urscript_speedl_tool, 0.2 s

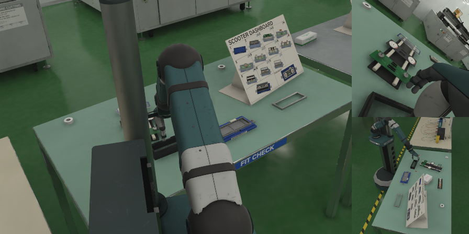R -104 791 1088, 0 100 0, -19 0 98, 60, tips 16 10 124, 24 85 126, 7 85 125. Base. Camera 871, -4 56 83, 100 7 0

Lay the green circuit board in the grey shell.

speedl(in_tool([0.115, 0.167, -0.020, -0.01, -0.01, -0.19]), a=5)
rq_move(100)
set_thumb([0.000, 0.000, 0.000])
set_index([0.000, 0.010, 0.000])
set_middle([0.000, 0.000, 0.000])
set_base([0.000, 0.000, 0.00])
